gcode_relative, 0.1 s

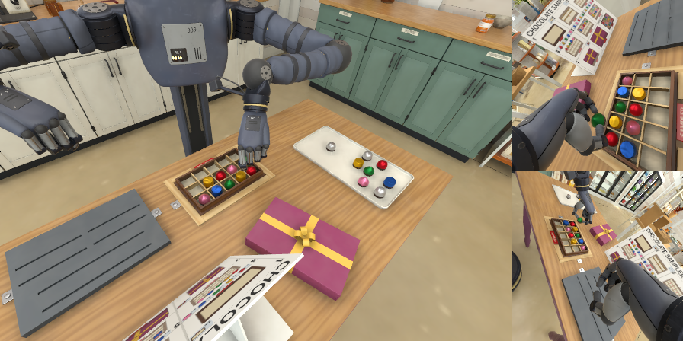R 501 -300 179, 0 0 -100, 50 87 0, 0, tips 17 35 107, 18 58 108, 7 43 74, -10 40 66, -21 39 60. L 526 77 64, -1 0 -100, -92 39 0, 13, tips 17 -27 107, 18 -66 108, 6 -44 66, -10 -41 59, -22 -41 54. Base. Camera 966 -67 515, -64 26 -72, 33 94 4

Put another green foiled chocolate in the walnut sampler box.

T1 G91 G1 X0.0 Y0.0 Z0.0 A0.0 B0.0 C0.0 S1.0
T2 G91 G1 X1.4 Y-23.4 Z-0.3 A0.0 B0.0 C0.0 S10.0
